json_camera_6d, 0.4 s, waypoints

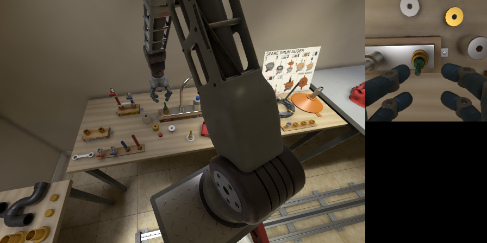R -118 -136 776, 0 60 80, -98 14 -11, 34, tips 19 -25 146, 18 25 147, -18 25 146, -18 -25 147. Base. Head -28 54. Camera 721, 0 -59 -81
{"arm": {"position": [-0.118, -0.136, 0.776], "rotation": [0.179, 0.790, -0.587, -0.984, 0.141, -0.110], "gripper": 0.034, "thumb": [0.019, -0.025, 0.146], "index": [0.018, 0.025, 0.147], "middle": [-0.018, 0.025, 0.146], "ring": [-0.018, -0.025, 0.147]}, "base": [0.000, 0.000, 0.000], "head": [-0.481, 0.936]}

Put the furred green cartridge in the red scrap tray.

{"arm": {"position": [-0.109, -0.119, 0.834], "rotation": [0.179, 0.791, -0.585, -0.984, 0.143, -0.108], "gripper": 0.034, "thumb": [0.018, -0.025, 0.146], "index": [0.018, 0.026, 0.147], "middle": [-0.018, 0.026, 0.146], "ring": [-0.018, -0.025, 0.147]}, "base": [0.000, 0.000, 0.000], "head": [-0.483, 0.936]}
